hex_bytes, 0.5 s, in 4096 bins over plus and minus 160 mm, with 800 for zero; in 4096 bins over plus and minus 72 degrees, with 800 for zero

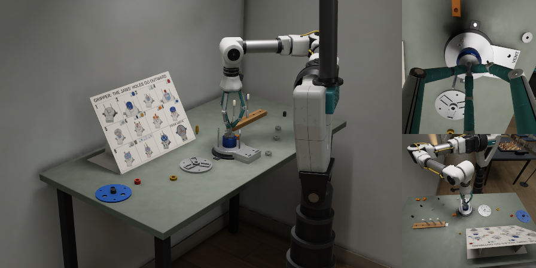R 118 925 2221, 0 100 0, 52 0 -86, 7, tips 0 -10 199, 9 5 199, -9 5 200. Base. Camera 1043, 0 40 92, 100 -1 0

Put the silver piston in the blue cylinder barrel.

7FC802897800800800FFF800800800800800800800800800800800800
